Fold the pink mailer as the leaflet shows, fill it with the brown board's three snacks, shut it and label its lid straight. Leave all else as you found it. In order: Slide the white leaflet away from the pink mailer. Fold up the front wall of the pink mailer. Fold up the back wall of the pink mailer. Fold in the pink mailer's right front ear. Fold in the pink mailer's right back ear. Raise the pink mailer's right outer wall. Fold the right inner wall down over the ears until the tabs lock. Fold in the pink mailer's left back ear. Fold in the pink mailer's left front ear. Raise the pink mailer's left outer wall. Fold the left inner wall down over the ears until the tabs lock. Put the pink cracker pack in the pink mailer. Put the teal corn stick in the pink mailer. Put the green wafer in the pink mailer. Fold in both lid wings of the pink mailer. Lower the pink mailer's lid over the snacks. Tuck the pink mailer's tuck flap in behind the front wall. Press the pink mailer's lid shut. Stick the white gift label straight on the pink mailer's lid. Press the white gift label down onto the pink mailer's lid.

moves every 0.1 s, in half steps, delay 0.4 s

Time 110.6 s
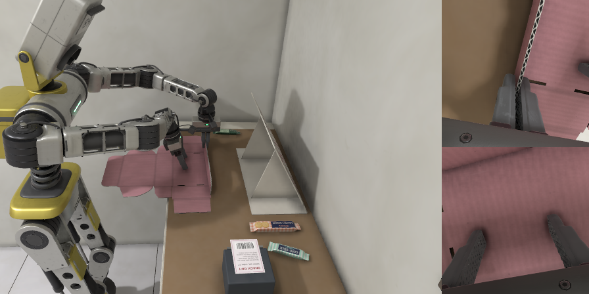C531 R476696536535594504511500401070e453624464 L495688554500600500401500488003e432628589

R496496494
R488472493
R480442497
R479428489506510502500 L502498498
R488424469516528505500e527454451 L502490494
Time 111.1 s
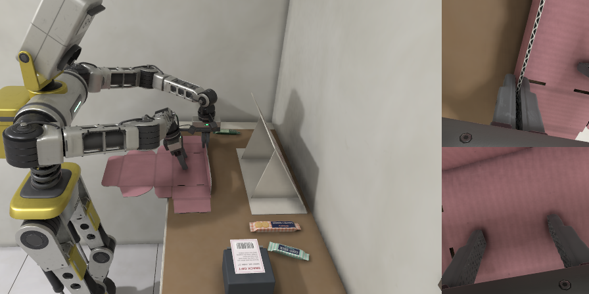C531 R476696535535594504511500401070e453624464 L494688554499600500401499488003e432628589

R499432454526544509500e532462430 L503486478
R497446446531554514500e531480418 L502492456500500500500e506494492
R495462440533560516500e525494411 L503498440e522510473
R496472436531562518500 L506502432500502500500e526514465
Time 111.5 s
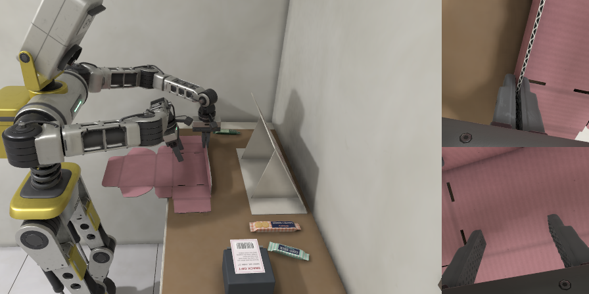C531 R471684533533594505506503400070e455618461 L495687554500600500401500489003e432628589

R496480434531562520500 L506502428
R494488430531562522500 L504502428
R494490430529562524500 L504502428500500498500
R492494429527562526500 L504502428500502498500
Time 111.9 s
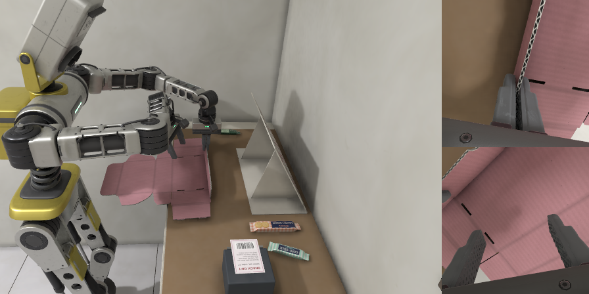C531 R471672521528595515464525410070e462613443 L495685544499600500401499489003e435629585

R492498429527562528500 L504502434
R492500429527562528500 L505504446
R492502429524560529500e469520404 L504510464
R492504429522560531500 L501516482
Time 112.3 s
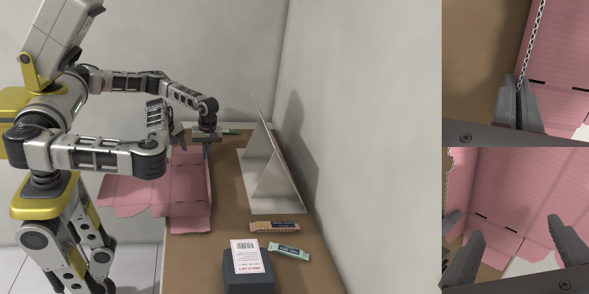C531 R469669505522594525424533444070e463617422 L496686528500600500400500490003e441629577

R492506429522560533500 L498516492500500494500
R492508429520558535500 L496510498501500482500
R494508430520558537500 L490508499504500466500
R494510432518558539500 L486510499505500448500
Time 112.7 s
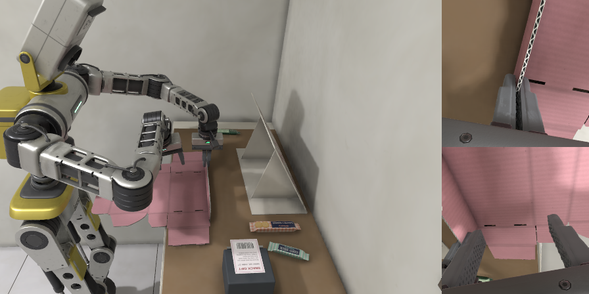C531 R468669490516592535402520491070e458622401 L497687518500600500400500491003e445630569

R492510429518556539500 L482512499507500438500
R492510429516556541500 L480516501508500436500
R492512429516556543500 L482518501505500438500
R494514432514554545500 L484518499505500442500
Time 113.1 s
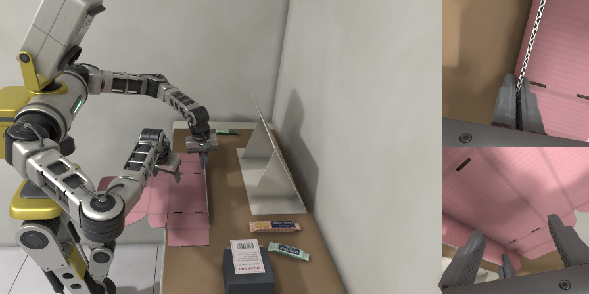C531 R466671474509589544407492536070e446627382 L495688517519598502402519492003e443631572

R495512440512546539500 L487516487503502452500e504502494
R494508456508534529500 L489512485500502470500e544430472
R496508466505526522500 L492512492499502484500e563384449
R498508470505524522500 L492514498501498486500e565380417
